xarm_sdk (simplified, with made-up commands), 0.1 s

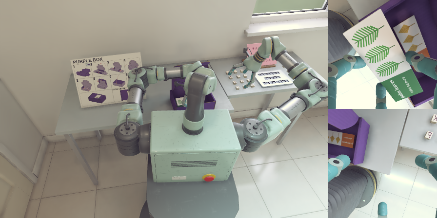R 529 -350 1021, 24 29 -93, -12 -94 -33, 110, tips 0 -63 146, 55 32 147, -55 32 147. L 450 -64 913, 11 3 -99, 98 18 12, 62, tips 0 47 146, 28 -20 146, -29 -20 146. Base. Camera -392 91 1724, 70 0 -72, -2 -100 -2
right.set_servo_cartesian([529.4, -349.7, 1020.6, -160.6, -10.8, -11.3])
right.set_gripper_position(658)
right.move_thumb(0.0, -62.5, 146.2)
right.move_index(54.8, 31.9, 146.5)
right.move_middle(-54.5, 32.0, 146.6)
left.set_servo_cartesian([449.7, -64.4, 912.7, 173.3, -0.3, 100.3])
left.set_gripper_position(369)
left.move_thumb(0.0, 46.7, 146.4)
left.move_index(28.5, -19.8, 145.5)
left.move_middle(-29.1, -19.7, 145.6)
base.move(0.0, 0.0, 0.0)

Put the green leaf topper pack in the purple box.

right.set_servo_cartesian([529.4, -349.6, 1020.0, -160.7, -10.9, -11.4])
right.move_thumb(0.0, -62.7, 146.2)
right.move_index(54.9, 32.1, 146.4)
right.move_middle(-54.2, 31.9, 146.6)
left.set_servo_cartesian([502.4, -95.9, 906.5, 173.0, 0.1, 100.3])
left.set_gripper_position(278)
left.move_thumb(0.0, 33.1, 144.3)
left.move_index(22.9, -13.3, 143.6)
left.move_middle(-23.5, -13.2, 143.6)
base.move(0.0, -0.1, 0.0)
